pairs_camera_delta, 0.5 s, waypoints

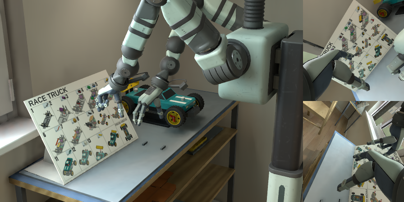R -7 64 1580, 1 94 34, -82 20 -53, 81, tips 13 -11 103, 20 89 104, 5 89 105, -8 34 55. L -137 35 1531, 1 94 34, 76 21 -61, 81, tips 12 11 103, 20 -89 104, 5 -90 105, -8 -34 56. Base. Camera 772, -1 -94 -35

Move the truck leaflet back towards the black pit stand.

done
